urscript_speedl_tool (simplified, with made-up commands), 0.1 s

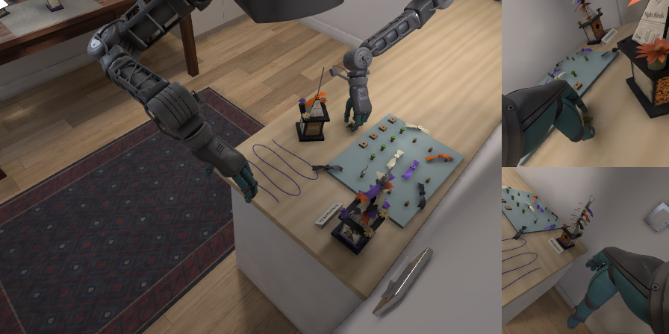R -42 596 428, 0 100 -1, 90 0 -43, 96, tips 15 -12 123, 21 106 124, 4 106 125, -13 107 122. L 366 796 829, -7 100 -2, -30 0 95, 19, tips 15 -23 124, 15 -71 125, 6 -43 74, -10 -40 66. Base. Camera 1612, 1 79 62, 100 -1 0

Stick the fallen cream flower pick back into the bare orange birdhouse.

right: speedl(in_tool([0.000, 0.000, 0.000, 0.00, 0.00, 0.00]), a=5)
right: rq_move(0)
right: set_thumb([0.000, 0.000, 0.000])
right: set_index([0.000, 0.000, 0.000])
right: set_middle([0.000, 0.000, 0.000])
right: set_ring([0.000, 0.000, 0.000])
left: speedl(in_tool([0.003, -0.001, 0.003, 0.00, 0.00, 0.00]), a=5)
left: rq_move(204)
left: set_thumb([0.000, 0.000, 0.000])
left: set_index([0.000, 0.000, 0.000])
left: set_middle([0.000, 0.000, 0.000])
left: set_ring([0.000, 0.000, 0.000])
set_base([0.000, 0.000, 0.00])
